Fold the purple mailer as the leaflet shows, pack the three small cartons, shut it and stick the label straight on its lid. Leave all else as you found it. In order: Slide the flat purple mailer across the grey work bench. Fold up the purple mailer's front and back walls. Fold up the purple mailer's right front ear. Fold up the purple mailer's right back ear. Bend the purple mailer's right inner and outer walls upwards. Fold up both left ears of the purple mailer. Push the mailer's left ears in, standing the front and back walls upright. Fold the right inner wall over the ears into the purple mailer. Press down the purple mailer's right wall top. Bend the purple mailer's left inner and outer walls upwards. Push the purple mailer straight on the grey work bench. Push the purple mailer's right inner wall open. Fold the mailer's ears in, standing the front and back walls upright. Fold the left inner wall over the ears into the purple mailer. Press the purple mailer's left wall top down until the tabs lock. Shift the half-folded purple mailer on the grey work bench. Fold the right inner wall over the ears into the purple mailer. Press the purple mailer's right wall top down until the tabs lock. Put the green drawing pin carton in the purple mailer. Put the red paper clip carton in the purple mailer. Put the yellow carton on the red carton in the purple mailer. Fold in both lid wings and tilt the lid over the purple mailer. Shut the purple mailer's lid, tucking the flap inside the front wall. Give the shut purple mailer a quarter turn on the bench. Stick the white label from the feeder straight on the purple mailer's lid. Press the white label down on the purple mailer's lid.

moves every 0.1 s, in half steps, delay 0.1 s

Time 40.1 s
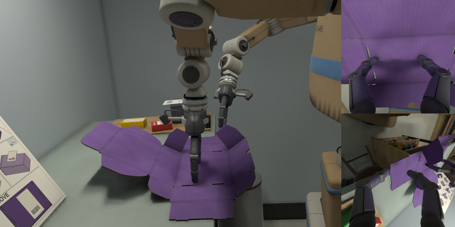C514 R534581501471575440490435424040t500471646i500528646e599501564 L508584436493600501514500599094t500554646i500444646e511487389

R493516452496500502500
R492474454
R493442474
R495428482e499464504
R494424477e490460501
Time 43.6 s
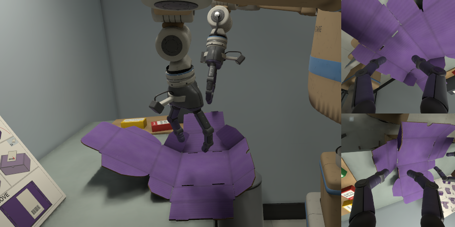C514 R524551480475592470487467407040t500471646i500528646e573478545 L507562423508597524430489570057t500538646i500465647e507483356

R489510455516500498500 L500478457516436479500t500493499i500509498e519514409
R486514445518500498500 L499484450519438479500t500497500i500497501e530522400
R483520434521500497500 L500490438523440476500e543532383
R480528418525500498500 L499506425526456481500e560538375
R477540406527500499500 L498526415529476488500i500498500
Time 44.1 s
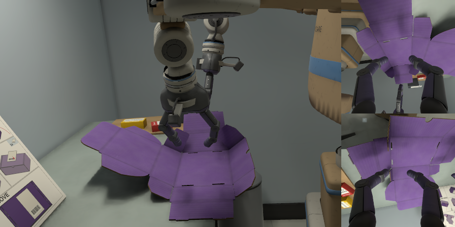C514 R519555466478596486486483402040t500471646i500528646e560474525 L507558410507589545402498521049t500533646i500468647e514488330

R481556411524500499500 L499548421529492492500
R484572425520500499500 L499564432528498494500
R491576458512500500500e485566416 L500570460519500496500
R497574486e490572465 L502568482513500499500e514520490
R502560501e493562493 L504554498507500500500e502522501
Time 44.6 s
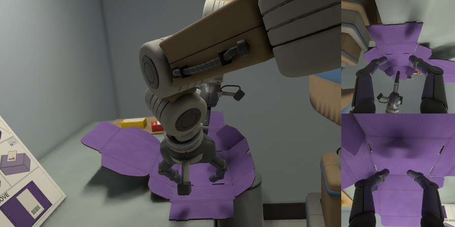C514 R515572448480598503486501401040t500471646i500528646e552483491 L506573394509577564401500514050t500533646i500467647e531499308

R503542502e497544498 L504538501504500501500
R503524499e498530496 L504522498
R503510499e499516497 L503510499502500501500
R503504502500500500500e499512497
hold
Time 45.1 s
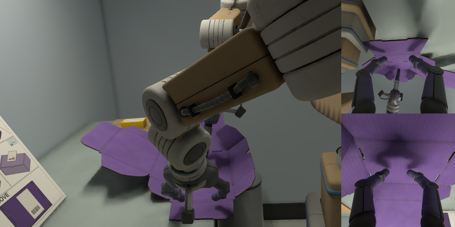C514 R515580448479598503487500401040t500471646i500528646e551493491 L506581393509574566401500514050t500533646i500467647e531502308

hold
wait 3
R503498502
R504498505 L502496504
hold
hold
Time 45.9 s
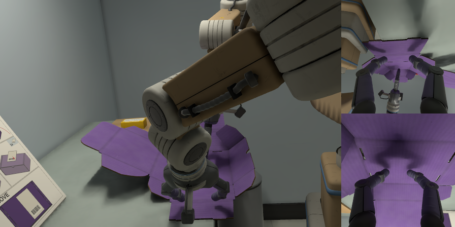C514 R515581449479598503486500401040t500471646i500528646e551494491 L506581394509574566401500514050t500533646i500467647e531502308

hold
Lt500502500i500498500
Lt500517502i500483502
Lt500542497i500458497
Lt500557486i500441486
Lt500550479i500446480
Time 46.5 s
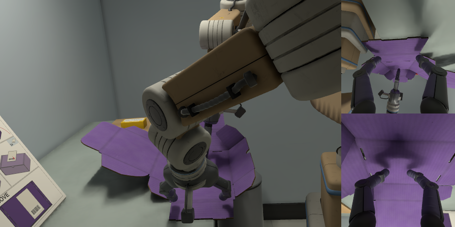C514 R515581449479598503486500401040t500471646i500528646e551494491 L506581394509574566401500514102t500560647i500442648e531502308

Lt500530482
Lt500513490
Lt500511492
Lt500506495
Lt500502497
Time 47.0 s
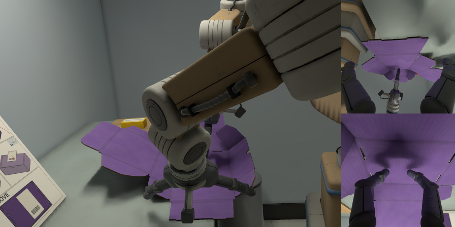C514 R515581449479598503486500401040t500471646i500528646e551494491 L506581394509574566401500514126t500601628i500399629e531502308

L503500502t500501499
R502506501 L503512509501498503500
R502514501 L502528516502498504500
R500520500 L501536520501498506500
R500518500500498500500 L504534524501498506500
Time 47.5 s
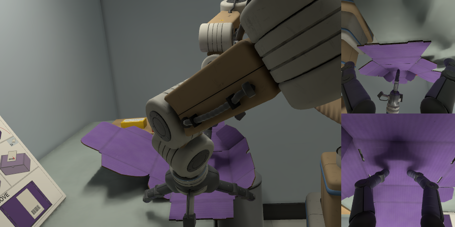C514 R515584449479598503486500401040t500471646i500528646e551495491 L506586396507574567401498514126t500602626i500398629e529505310

R502510501 L505520537
L507504548t500495504i500504503
Rt500505499i500493499 L508486543499498497500t500494504i500510507
Rt500510498i500486497 L510476528499498494500t500496503i500505503
R503510502t500515496i500479494 L509468515500500493500t500494505i500505503
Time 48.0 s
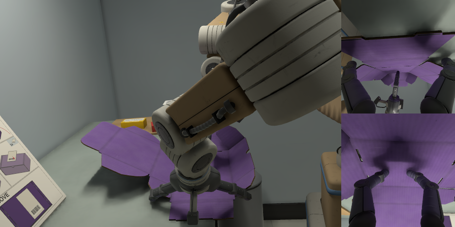C514 R515584449479598503487500401039t500471645i500527645e551496490 L507588405506574567401498512126t500598629i500403633e526508314

Ri500482495 L507466514500502493500t500496504i500504502
Rt500496502i500511503 L507464519t500496504i500504502
Rt500489504 L507466526t500495504i500504502
Rt500486505i500517505 L508470539t500494505i500504503
Rt500486504i500512503 L508476550t500494505i500505504
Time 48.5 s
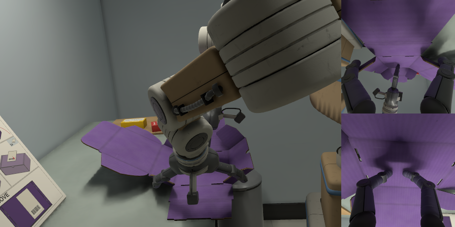C514 R514584448479598504487501401024t500479644i500519644e551496490 L509580409509574567401501512126t500593634i500409635e524506316

Rt500486504i500511503 L508486560t500498501i500502501
Rt500485504i500511503 L509494563t500485507i500523510e468506549
Rt500487503i500511503 L511504564t500473511i500542513e471508548
L510508554t500472511i500544513
Ri500510502 L506506513501500503500t500492503i500516505
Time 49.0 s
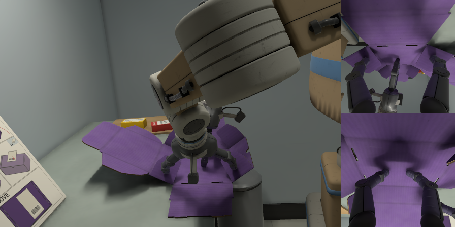C514 R514584448479598503487501401037t500472646i500526646e551495490 L510579423510574567401502513122t500573644i500434647e517507326

Rt500489502 L499498468t500521490i500473492
Ri500510502 L496496447t500536480i500450480
Ri500510502 L494500451t500532480i500453477
L495504461499500502500t500517487i500468479
Ri500510503 L494506470t500505495i500489491
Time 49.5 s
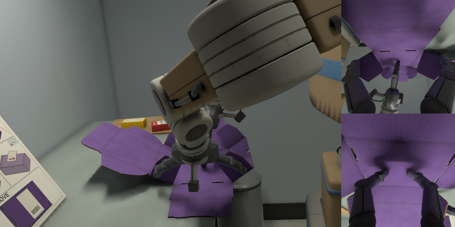C514 R514584448479598503487501401040t500471646i500527646e551495490 L509580415509574567401500512126t500600628i500402632e520506321

Ri500510503 L495506478t500501499i500499499
Rt500491502 L498504484
Rt500492502 L499500490
hold
hold
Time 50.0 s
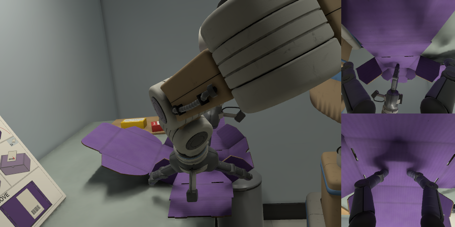C514 R514583448479598503487500401042t500470646i500528646e551495490 L508581410508574567401500512126t500602626i500397628e523506317

Rt500493501 L502498501
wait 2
Rt500494501 L501512506501500503500
L498526511499502504500
Rt500495501 L497534512499502504500
L497532512501502506500
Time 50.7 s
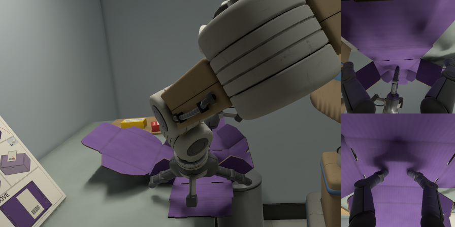C514 R514583448479598503487500401042t500470646i500528647e551495491 L508585412508574567401498513126t500602626i500397628e522508319

Rt500496501 L502520523
L506506535
Rt500497501 L507498545499500502500
L506496542
Rt500497501 L504496527
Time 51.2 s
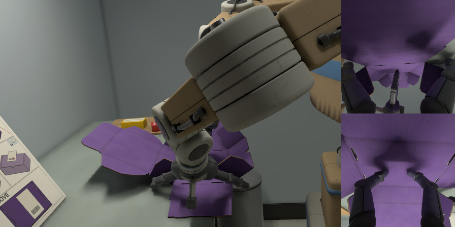C514 R514583449479598503487500401042t500470646i500529647e551495491 L508589419507574567401496514126t500602626i500397628e519512324

Rt500497501 L503494509
Rt500498501 L506486502499500497500
L508476503498500492500e493484503
L508468505e492476502
L507464507499500497500
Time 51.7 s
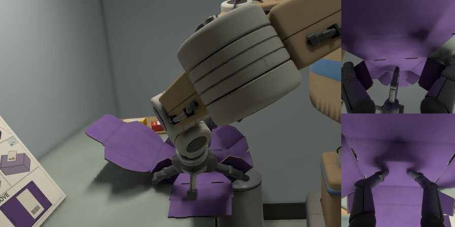C514 R514583449479598503487500401042t500470646i500529647e551495491 L509586421509574566401500514126t500602626i500397628e517511327

Rt500499501i500508503 L508462505501500498500i500501501
L508464505t500495504i500506504
L505474503501500498500t500497502
Rt500499500i500508502 L502484504502500497500t500494504i500510507
L499488504502500494500t500493505i500510508
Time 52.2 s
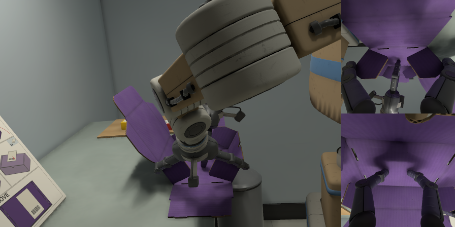C514 R515583449479598503487500401041t500471647i500529647e551495491 L510580421510574567401501514126t500599628i500401631e517507325

L499490504503500492500i500508506
Rt500500501 L501492506504500493500t500491506i500510506
Rt500500501 L501494506504498493500
Ri500507502 L502494504502498494500
Rt500501500 L502494504502500494500t500493505i500507504
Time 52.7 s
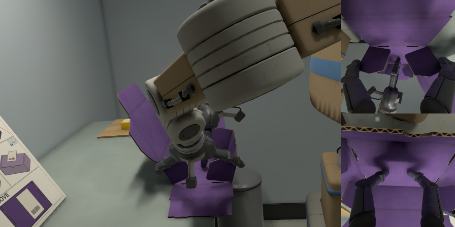C514 R515583449479598503487500401041t500471646i500529647e551495491 L510579421514571569401506514126t500593632i500409636e518507325

Rt500500499 Lt500490507i500511505
L502496504t500490507
Lt500490506i500511504
Rt500501500 Lt500492505i500510504
Ri500506503 Li500509504
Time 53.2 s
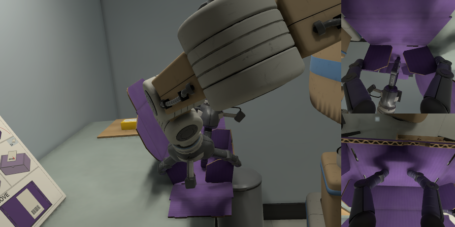C514 R514584449479598502487500401042t500470646i500529646e551496491 L510578421515571569401507514126t500587637i500415639e518507325

Rt500501501
Lt500494503i500508504
R503510502t500502501 Li500509504
R504480505 Lt500494503
R505436508500502500500i500505502e502446504 Li500509505e498500503
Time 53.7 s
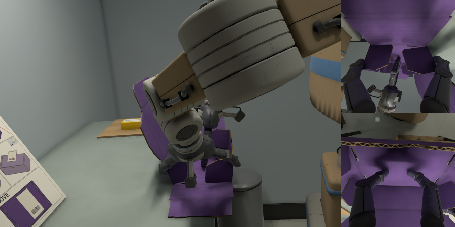C514 R515583449479598502487500401042t500471646i500530647e551495491 L510578421515571569401507514126t500584639i500417639e518507325

R506400516499504502500i500499500e506406516
R510388528494504501500t500499499i500495498e515390536
R518404553487502501500i500495498e521414581 Lt500494503i500510504
R524422580477500502500e531446632 Li500510504
R528444600470500502500i500498499e546480668 Lt500494504
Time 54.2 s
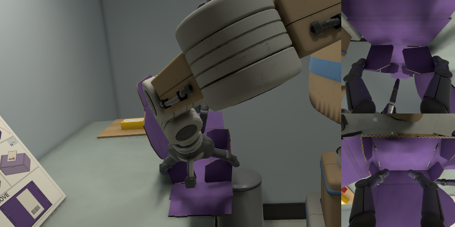C514 R517561456477597496485493401041t500472646i500529647e553476501 L510578421516570569401508515126t500583639i500419641e518507325

R530460608466500504500e566506674
R533472610468500505500e585528670 Lt500494503i500509504
R537480612470502506500 Lt500492504i500511505
R538492611475502510500 L502498501
R542506608478504512500 Li500511505
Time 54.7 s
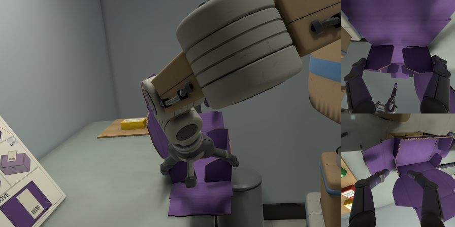C514 R524552483472591470486466407040t500471646i500528647e572477544 L510578421515571569401508514126t500582641i500420642e518507325

R543516607483506515500 Lt500493503i500511505
R543524602487508516500 Lt500495502i500509504
R540542593487506516500 Lt500497502i500506503
R534562577488506514500 Lt500499501i500503502
R521566540492504509500 Lt500500501i500502501
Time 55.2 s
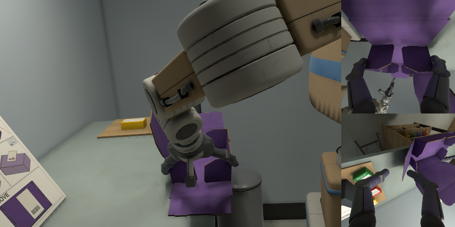C514 R534560509458581460487451414040t500471646i500528647e605491566 L510578422515571569401508514126t500581642i500421643e518507325

R507552497495502504500e504522501 Lt500499500i500501501
R499536476 L501500498501500498500t500499500i500502501
R498524475 Lt500499500i500502501
R501514484499500502500
R501506491 Li500503501
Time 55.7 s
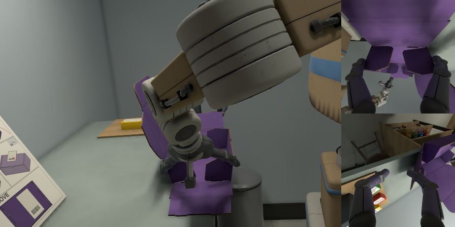C514 R535572508456579457488447416040t500471646i500528647e610498567 L510579422516570569401508514126t500585640i500416641e518507325

Li500503501
R501500498
hold
Lt500495503i500508504
Lt500493504i500512506
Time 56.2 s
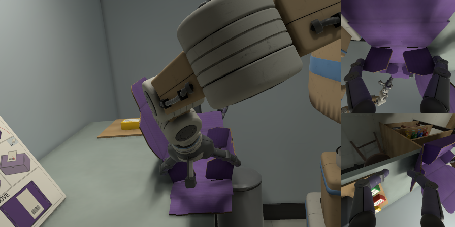C514 R535572508455578457488447416040t500471646i500528646e610498567 L510578422516570569401508514126t500585640i500415640e518507325

Lt500492504i500513506
Lt500502499i500496498
R502496497 Li500492496
hold
hold
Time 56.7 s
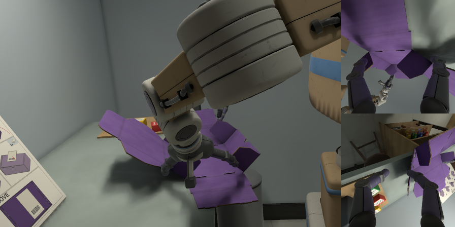C514 R535572508455578457488447416040t500471646i500528646e610498567 L510578422516570569401508514126t500583641i500419642e518507325

R501498498
hold
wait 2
R500498500
hold
hold
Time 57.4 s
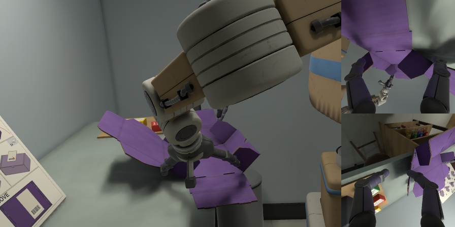C514 R534572508455578457488447416040t500471646i500528646e609498567 L510578422516570569401508514126t500584641i500417641e518507325

hold
hold
L502498497499500502500
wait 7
R505452508501500498500 L504496476t500511491i500489492
R502410511502496497500 L508494458500498500500t500518486i500481488
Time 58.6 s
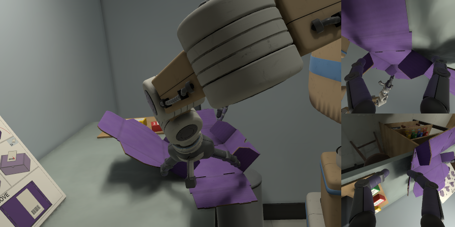C514 R534572508455578457488447416040t500471646i500528646e609498567 L510579421516571569401508514126t500584641i500417641e518507325

R480400487508486491500 L517496459499490504500t500516487
R454420453515474484500 L526504474497482508500
R435444424521468478500e343428433 L529510488495476508500i500496497
R434464407526468479500 L528512497495476508500
R449488395531476485500 L523510501496484507500
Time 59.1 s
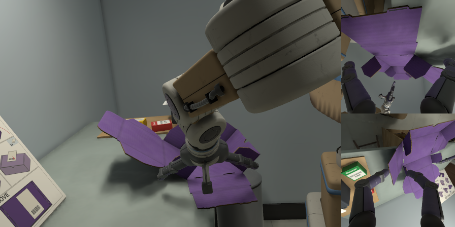C514 R525553499473588460498458409040t500471646i500528646e585482555 L515580414503573568400503501126t500601627i500398629e524508316

R466504387534486491500 L516510501497490505500
R481520387534494499500 L509510501
R488528387535496501500 L503510502
R491542394534498503500 L499510504
R493556405531500504500 L498512503501500503500
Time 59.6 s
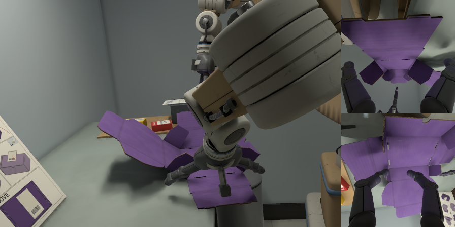C514 R518556474481597483505484401040t500471646i500528646e561476528 L517583414497574567400500494126t500602626i500398629e525509316

R499580432519500503500e462534387 L499516502
R503594466511500502500e477554440 L499518502499500504500
R503586492e486560474 L498514503
R503568499e490548489 L498510503499500504500
R503552502 L497506501499498504500
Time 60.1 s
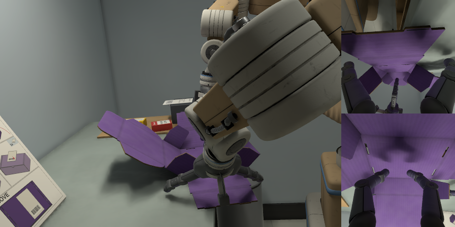C514 R517576459480598499505500400040t500471646i500528646e552485503 L516587415495574567400498495126t500602626i500398629e524512317

R504538501 L496504499501500506500
R502520501499504502500 L484500499499504504500
R502508504499508502500 L475498502499508502500
R503508502500514500500 L468496505500514500500
R503508502500520500500 L465496506500518500500
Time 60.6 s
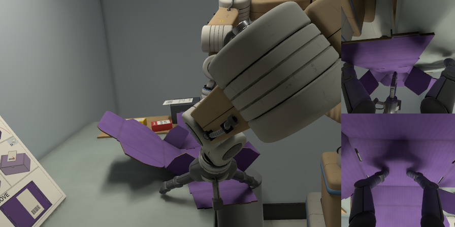C514 R516584459479598499503500400039t500471645i500527646e551490503 L512589415494574567400495497126t500602626i500396628e524512318

R506508502499522497500t500500501i500501502 L465496506499520502500i500503502
R506508502499522497500i500502502 L470496506499520502500i500504503
L491496506500514500500i500505504
L513496506501506498500
Ri500503502 L523496505i500503502
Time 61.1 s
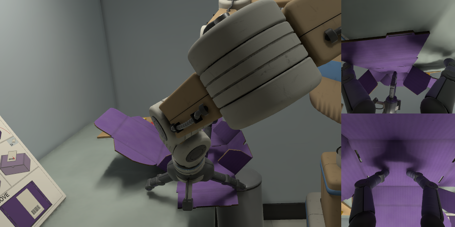C514 R516584459480598503487500401039t500471646i500527646e551491500 L505588416505574567401495513126t500602626i500397628e520511323

L521496504498500499500i500501501
L515496503i500499499
Ri500504502
hold
Li500499499
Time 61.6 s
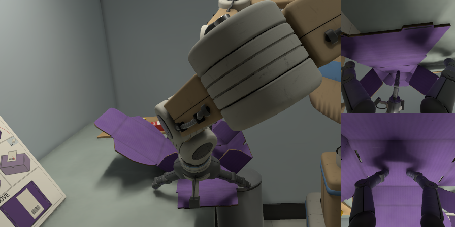C514 R516583459480598503487500401039t500472646i500527646e551491500 L509588417506574567401496513126t500602626i500399630e520511322

Rt500501501i500505502
hold
hold
Ri500505502
L503498502
hold
Ri500506502 L503496502
Rt500499500
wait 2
L506496509501498498500
Ri500507502 L511496517501496498500
L513496520498494499500
L512496522498494499500
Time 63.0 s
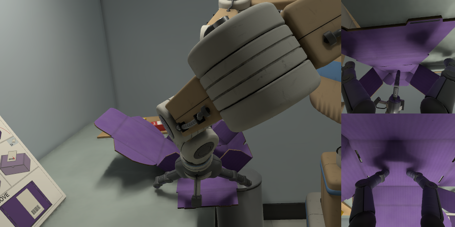C514 R516583459480598503487500401039t500472646i500527647e551491501 L510588418506574567401497512126t500602626i500399630e520512323

Rt500499500 L509496530e485498523
Ri500508502 L508496539e481502533
L505498544
L506498542
L504496527
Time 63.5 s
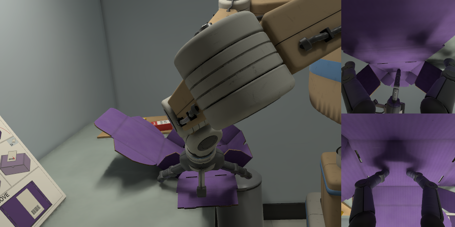C514 R516583459480598502487500401039t500472646i500527646e551492501 L512588427505574567400498509126t500602626i500399630e516513330

Ri500509502
L503488502499500497500
L503478502
L504470505499500497500
L506468506i500498499
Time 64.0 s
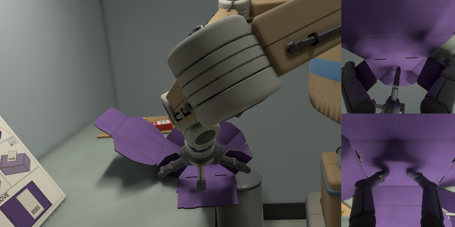C514 R516584459480598503487500401039t500472646i500527646e551492501 L512586430506574567400499509126t500602626i500399630e515513332

Ri500510502 L508466505
L507466504t500496504i500499500
L505476503501500498500t500497502i500506504
L502484504503500495500t500494504i500512508
L499490504506500494500t500493504i500515510
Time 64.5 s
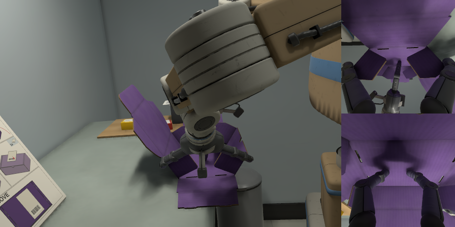C514 R516584459480598503487500401039t500472646i500527646e551492501 L513580430506574567400501509126t500600628i500397629e515509331

L499492504506500494500
Ri500511502 L499492504505500496500t500491506i500512508
L501492503503500495500
L501494503503498495500i500509505
L502494504504498493500
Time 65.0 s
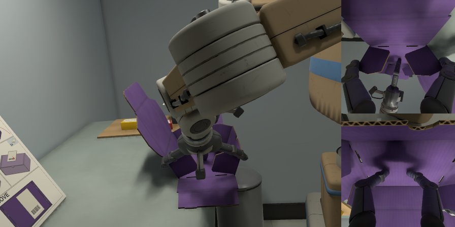C514 R516584459480598503487500401039t500472646i500527646e551492501 L513579429511571570401505510126t500593632i500408636e516510329

Rt500498501i500511503 Lt500489507i500513505
Lt500489507
hold
R507510500 Li500508504
Ri500512503
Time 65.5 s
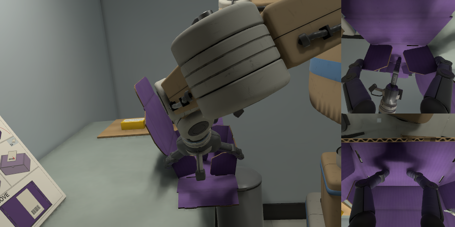C514 R516584459480598503487500401039t500472646i500527646e551492501 L513578429512569571401507509126t500587637i500415638e516510329

Lt500495503i500508504
hold
Lt500494503
Li500509504
hold
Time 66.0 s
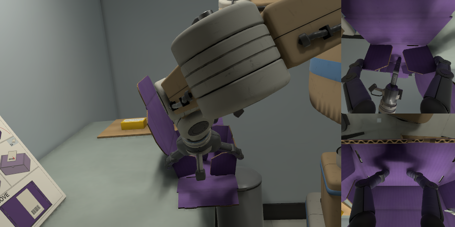C514 R516584459480598503487500401039t500472646i500527646e551492501 L513578429512569571401507509126t500586638i500415639e516510329

Ri500513503 Lt500495503
Rt500497501
L501498506504500501500t500491505i500515507
L502498504512498500500t500487506i500521508
L502496504516498501500t500486506i500522508
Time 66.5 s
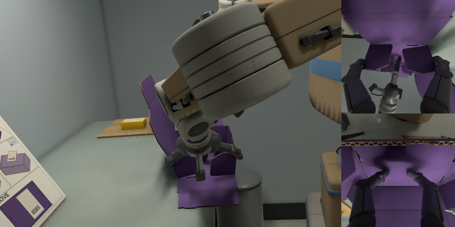C514 R516583459480598503487500401039t500472646i500527646e551492501 L513578429512568573401507510126t500583639i500418640e516510328

L503496502519498500500t500487505i500522507
Ri500514503 L502498504521498501500t500480509i500528510
L502498504521498501500t500487507i500518508
L502498504516498501500t500491505i500512506
L502498504509498501500t500496502i500509504
